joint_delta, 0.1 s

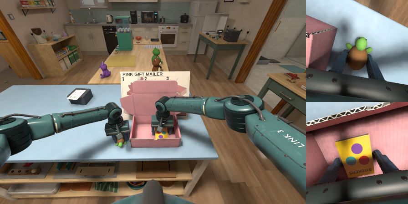R joints 79 6 -112 55 94 -64 49, 542 -48 17, 0 0 -100, -1 100 0, 83. L joints 68 32 -93 78 75 -73 59, 499 172 12, -2 -1 -100, -18 98 -1, 44. Torso joints 444. Base. Head 0 39. Camera 115 0 584, 78 0 -63, 0 -100 0

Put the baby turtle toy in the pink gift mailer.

R508505502512500495505500 L504504501510502497504483 B500500500
